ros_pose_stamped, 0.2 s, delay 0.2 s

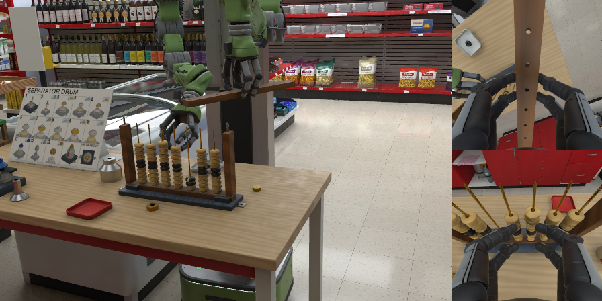R 562 17 954, 76 -5 -64, -7 -100 0, 28, tips 19 -22 146, 18 22 146, -18 22 146, -18 -21 146. L 585 246 1120, 0 0 -100, 56 83 0, 27, tips 18 22 146, 18 -22 146, -18 -22 146, -18 22 146. Base. Camera 1817 652 1372, -89 -33 -31, -34 94 -5
right_pose: {position: {x: 0.5622, y: 0.0172, z: 0.9539}, orientation: {x: 0.906, y: -0.031, z: 0.422, w: 0.013}}
right_gripper: {position: 0.0280}
right_thumb: {thumb_x: 0.0187, thumb_y: -0.0221, thumb_z: 0.1462}
right_index: {index_x: 0.0184, index_y: 0.0219, index_z: 0.1462}
right_middle: {middle_x: -0.0184, middle_y: 0.0216, middle_z: 0.1459}
right_ring: {ring_x: -0.0184, ring_y: -0.0212, ring_z: 0.1463}
left_pose: {position: {x: 0.5849, y: 0.2459, z: 1.1204}, orientation: {x: -0.294, y: -0.956, z: 0.000, w: 0.000}}
left_gripper: {position: 0.0275}
left_thumb: {thumb_x: 0.0185, thumb_y: 0.0217, thumb_z: 0.1461}
left_index: {index_x: 0.0184, index_y: -0.0218, index_z: 0.1461}
left_middle: {middle_x: -0.0184, middle_y: -0.0220, middle_z: 0.1460}
left_ring: {ring_x: -0.0184, ring_y: 0.0218, ring_z: 0.1458}
base: {forward: 0.0000, left: 0.0000, turn_left: 0.000}

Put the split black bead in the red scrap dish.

right_pose: {position: {x: 0.5628, y: 0.0763, z: 0.9019}, orientation: {x: 0.906, y: -0.032, z: 0.422, w: 0.014}}
right_gripper: {position: 0.0228}
right_thumb: {thumb_x: 0.0187, thumb_y: -0.0194, thumb_z: 0.1459}
right_index: {index_x: 0.0184, index_y: 0.0183, index_z: 0.1452}
right_middle: {middle_x: -0.0184, middle_y: 0.0180, middle_z: 0.1455}
right_ring: {ring_x: -0.0184, ring_y: -0.0164, ring_z: 0.1458}
left_pose: {position: {x: 0.5855, y: 0.2464, z: 1.1204}, orientation: {x: -0.293, y: -0.956, z: 0.000, w: 0.000}}
left_gripper: {position: 0.0126}
left_thumb: {thumb_x: 0.0185, thumb_y: -0.0018, thumb_z: 0.1359}
left_index: {index_x: 0.0169, index_y: 0.0110, index_z: 0.1293}
left_middle: {middle_x: -0.0204, middle_y: 0.0090, middle_z: 0.1320}
left_ring: {ring_x: -0.0204, ring_y: -0.0083, ring_z: 0.1318}
base: {forward: -0.0001, left: 0.0000, turn_left: 0.000}
